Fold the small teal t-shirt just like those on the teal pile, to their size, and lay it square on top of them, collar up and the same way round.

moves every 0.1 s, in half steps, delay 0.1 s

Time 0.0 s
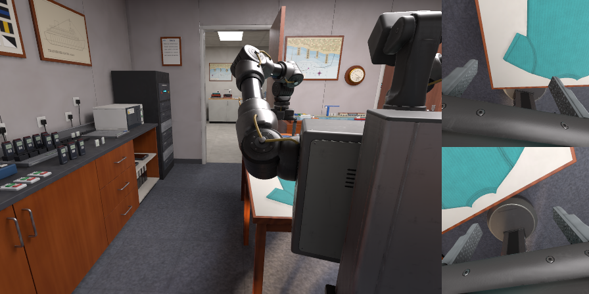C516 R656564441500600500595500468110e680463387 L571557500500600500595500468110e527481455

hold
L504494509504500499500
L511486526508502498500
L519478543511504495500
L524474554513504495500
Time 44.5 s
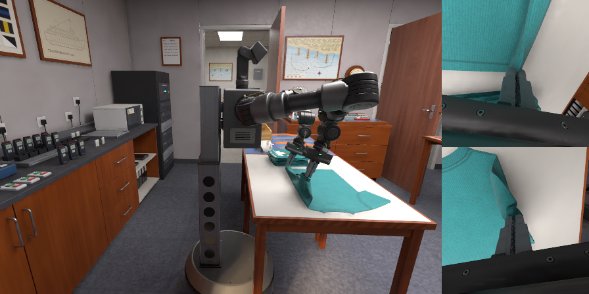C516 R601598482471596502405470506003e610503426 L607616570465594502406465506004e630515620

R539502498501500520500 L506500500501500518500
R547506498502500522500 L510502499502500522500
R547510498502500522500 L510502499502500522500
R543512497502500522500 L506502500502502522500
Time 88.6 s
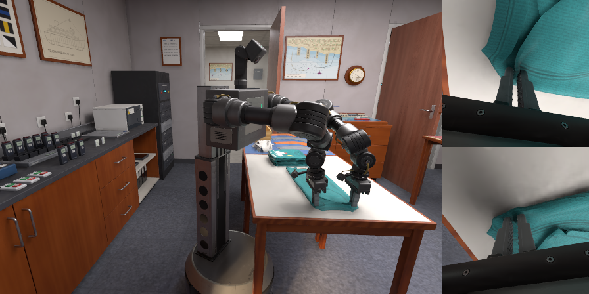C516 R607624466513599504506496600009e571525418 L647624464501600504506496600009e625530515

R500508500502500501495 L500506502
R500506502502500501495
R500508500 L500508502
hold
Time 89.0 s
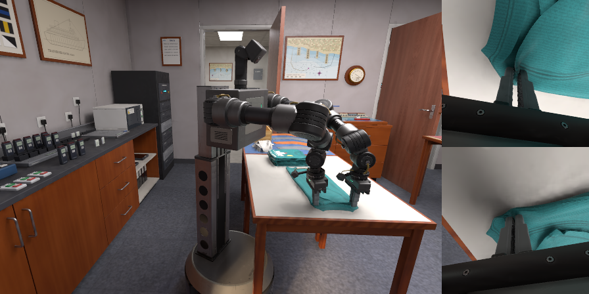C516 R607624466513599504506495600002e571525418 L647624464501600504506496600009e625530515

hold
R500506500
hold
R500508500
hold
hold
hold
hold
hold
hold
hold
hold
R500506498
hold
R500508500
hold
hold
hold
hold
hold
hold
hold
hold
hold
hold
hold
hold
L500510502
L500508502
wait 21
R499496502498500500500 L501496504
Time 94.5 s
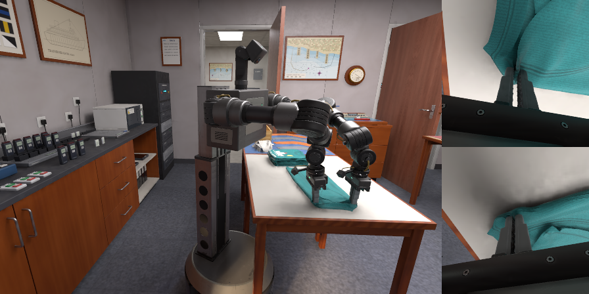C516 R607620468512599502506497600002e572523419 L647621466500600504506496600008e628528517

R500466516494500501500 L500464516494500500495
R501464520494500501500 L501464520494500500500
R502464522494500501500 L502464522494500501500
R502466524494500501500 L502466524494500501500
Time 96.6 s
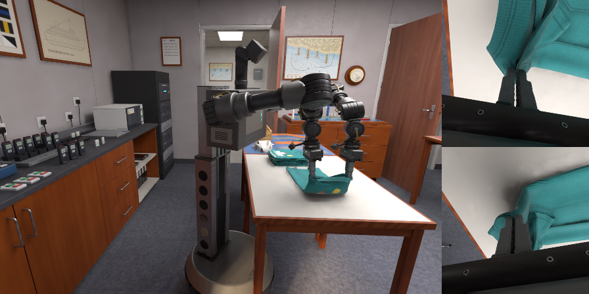C516 R608598486511599493507507600002e581503439 L648598483499599489506511599005e651510547

R503472545499500502500e509472543 L501472545492500500500
R504472548 L504472547492500500500
R502476549500500502500 L502476549490500502500
R502478549500500502500 L502480549490500502500
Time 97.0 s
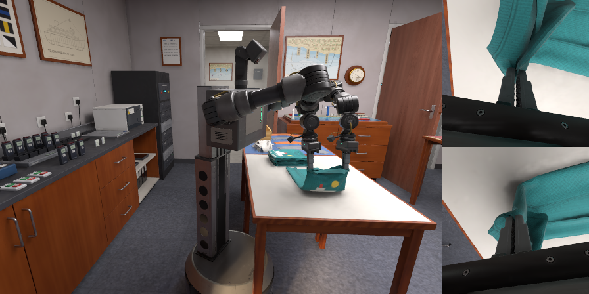C516 R609592495510599492507507600002e583496449 L649592493499598483506517598005e656506561

R502482549 L502482549492500502500
R502484547499500502500 L502484547494500500500
R503486545 L503486545494500500500
R502490541 L502488541494500501500
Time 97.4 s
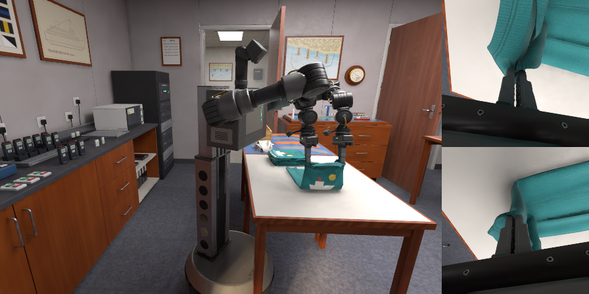C516 R609588506508599492507508599002e585494458 L649588503499597477506523597005e659505576

R501492537 L501492537494500501500e503494551
R500494531 L502494531494500501500
R502496522 L502496522
R501498512 L501498512498500500500
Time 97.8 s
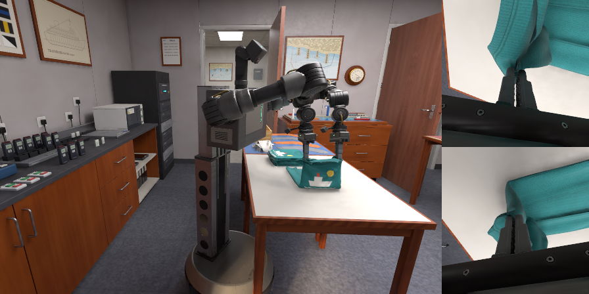C516 R610587513508599492506508599002e587493465 L650586511498596473505527596005e660504587

hold
hold
hold
hold
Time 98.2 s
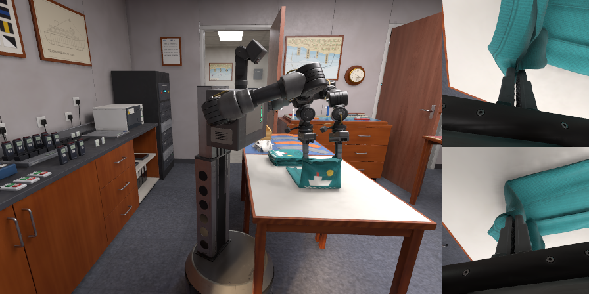C516 R610586514508599492507508599002e587493467 L650586511498596472506528596005e660505590

hold
L500500498
R499500496500502502500 L499500496 B500500502
L499500496 B500500504
R497500497 L499500496 B500500505
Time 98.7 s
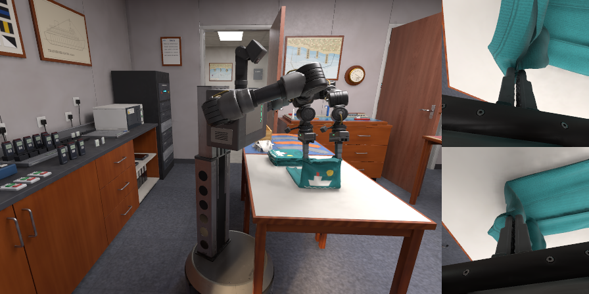C516 R610586514507599492507508599002e587493467 L650586512498596472505528596005e660505589

R497500497 L499500494500502498500 B500500507
R497500495498502500500 L498498492 B500500508
R498500492 L497498488500502500500 B500500510
R498498490500504500500 L496498484500504500500 B500500511
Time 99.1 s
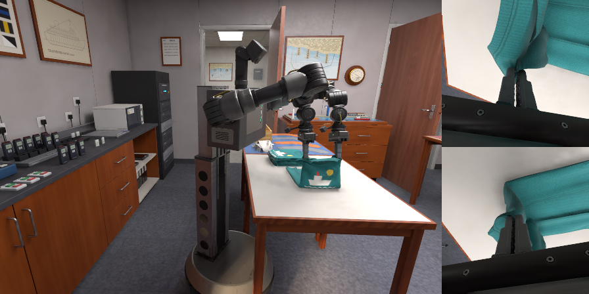C516 R610586515507599491506508599002e588493467 L650586513499596472504528596005e659505591

R495498489 L496500483500504500500 B500500512
R495500487500504500500 L495500481500504500500 B500500513
R494500485500504500500 L493500479498504500500 B500500515
R494500483500506500500 L494500477498506500500 B500500516
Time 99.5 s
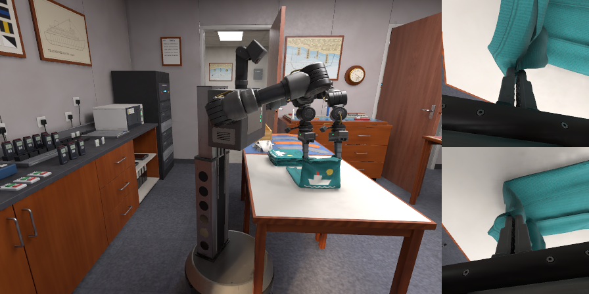C516 R611586516507599492505508600002e591493468 L650586514499596473504527596005e657504592

R494500483500506500500 L494500475500506500500 B500500517
R493500481500506500500 L493500471500506500500 B500500519
R492500477500506500500 L492498469500506500500 B500500520
R492500477500506500500 L492498467500506500500 B500500520
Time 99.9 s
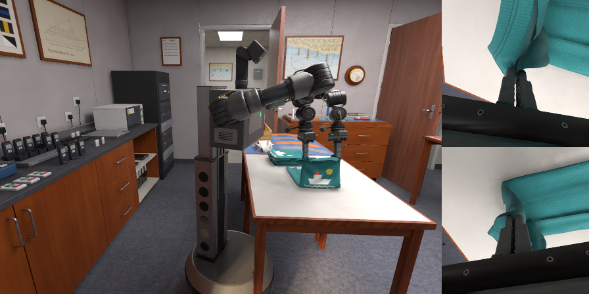C516 R611586517508599492504508600002e594493468 L651586516499596472503528596005e655505594

R492500475500508500500 L493500465500508500500 B500500521
R491500473500508500500 L493500463500508500500 B500500522
R493500473498508500500 L491500463498508500500 B500500522
R493500473498510500500 L490500461498508499500 B500500523
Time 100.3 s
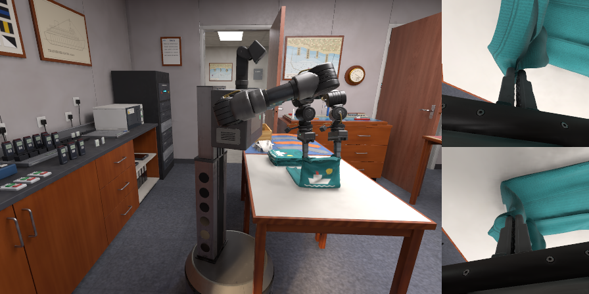C516 R611586517508599492503508600002e599493468 L651586516499596473502527596005e651505595

R491498471500510500500 L492500459500508498500 B500500524
R491498471500508500500 L492498459500508500500 B500500524
R490500469500508500500e495492474 L489498457500510500500e495492456 B500500524
R490500469500510500500 L489500455500510500500 B500500524
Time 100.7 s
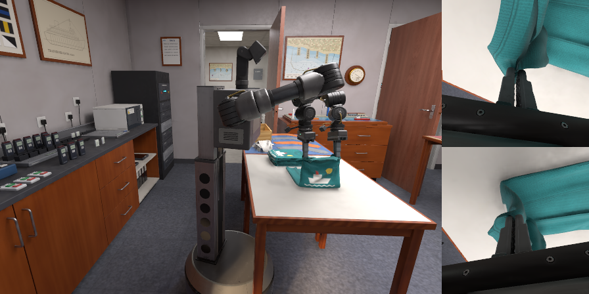C516 R611586518508599492502508600002e603493468 L651586517499596472501528596005e647505596

R490500469500510500500 L491500455500510500500 B500500525
R490500468500510500500 L491500455498510500500 B500500525
R490500468500510500500 L491498457498508499500 B500500525
R490500468498510500500 L491498455500508498500 B500500525
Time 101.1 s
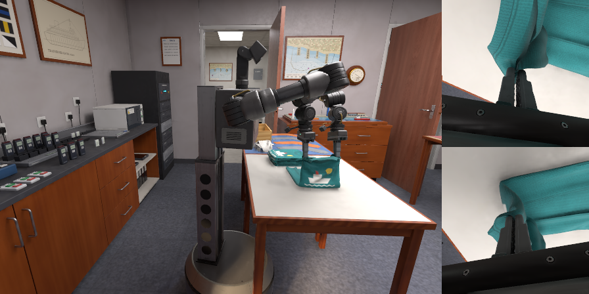C516 R611586518508599492502508600002e608492469 L651586518499596472501528596005e643504596

R490500469498510500500 L489500455500510500500 B500500524
R490498469500510500500 L489500455500510500500 B500500523
R490500469500510502500 L491500455500510500500 B500500523
R490500469500508502500 L491500455500510500500 B500500523
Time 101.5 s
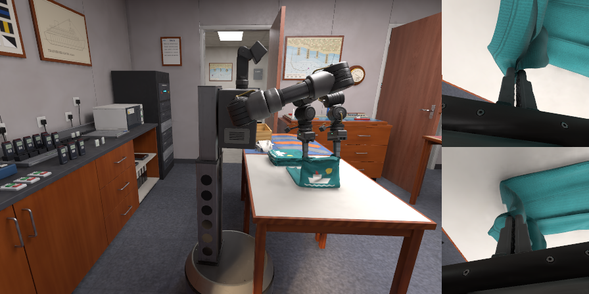C516 R611586518508599492502508600002e613492470 L651586518500596472501528596005e638505596

R490500469500508500500 L491500457500508500500 B500500522
R491498471500508500500 L490500459498508500500 B500500521
R491498471500510500500 L490498459498508499500 B500500521
R493500473500508500500 L492498461500508498500 B500500521
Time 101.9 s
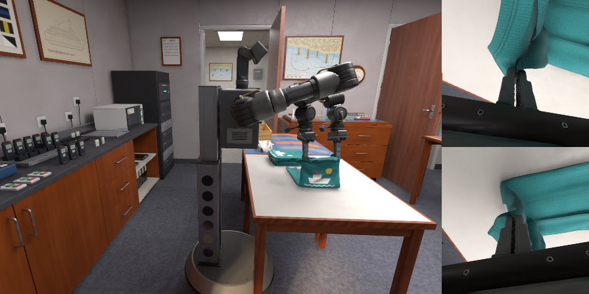C516 R611586518508599492502508600002e618492470 L651586517499596472501528596005e634505594

R494500475500508500500 L493500463500508500500 B500500519
R492500475498508500500 L493500463500508500500 B500500518
R492500475498508500500 L491500465500508500500 B500500516
R492500475500508500500 L492500467500508500500 B500500515
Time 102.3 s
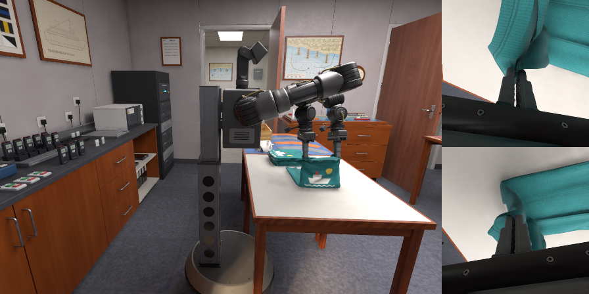C516 R611586518508599491503508600002e622492471 L651586517499596472502528596005e630505593

R492500477500506500500 L492500469500506500500 B500500514
R495500481500506500500 L495500470500506500500 B500500514
R496500483500506500500 L495498474500506500500 B500500512
R494500483500506500500 L494498477498504500500 B500500510
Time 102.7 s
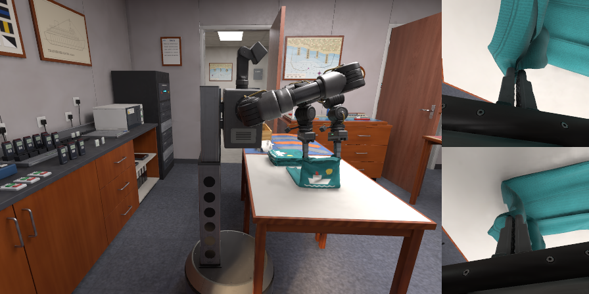C516 R611586517508599492503508600002e625492472 L651586516499596473502527596005e626506590

R494500483500504500500 L495500479498504499500 B500500509
R495498487500504500500 L495500481500504498500 B500500508
R497498488 L496500483500504500500 B500500506
R498500490500504500500e496492493 L496498484500504500500 B500500504
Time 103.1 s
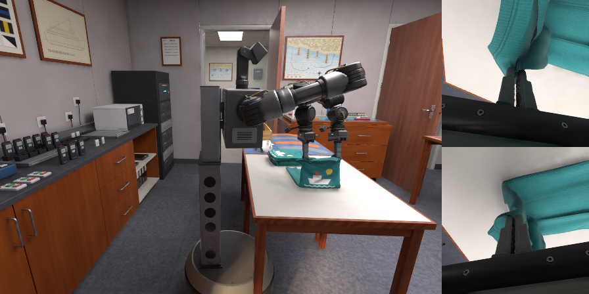C516 R611586516508599492504508600002e626492472 L650586515499596472503528596005e624506589

R498500490 L497500488 B500500503
R497500495 L498500492500502500500
R497500497500502500500 L499500494
R499500496 L499500494
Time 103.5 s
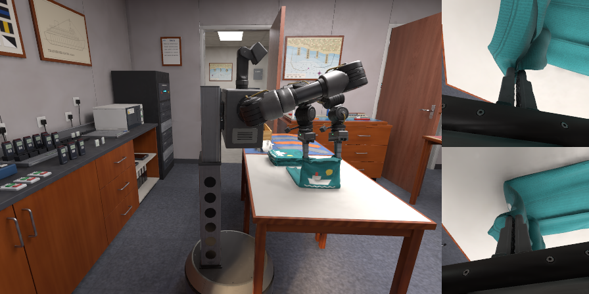C516 R610586515508599492505508600002e626491471 L650586514499596472504528596005e623506587

L499500494
hold
L500498500
hold
